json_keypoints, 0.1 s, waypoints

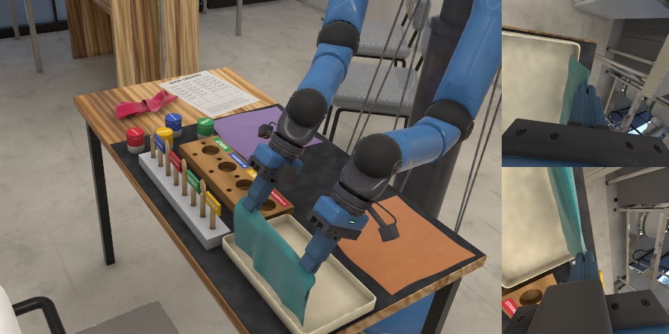R 637 158 139, 50 0 -86, 86 0 50, 2. L 637 348 139, 50 -1 -86, 86 0 50, 2. Base. Camera 1116 845 790, -47 -69 -56, -84 53 6
{"right": {"points": [576.2, 157.7, 242.4, 627.2, 157.7, 133.1, 646.3, 157.7, 144.3]}, "left": {"points": [576.7, 349.2, 243.1, 646.5, 348.2, 144.9, 627.5, 348.3, 133.9]}, "base": [0.0, 0.0, 0.000]}

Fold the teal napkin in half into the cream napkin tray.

{"right": {"points": [565.1, 159.0, 222.3, 615.3, 158.8, 112.7, 635.9, 158.8, 124.7]}, "left": {"points": [565.5, 350.1, 228.1, 636.6, 349.3, 130.6, 615.2, 349.4, 118.2]}, "base": [0.2, 0.1, 0.000]}
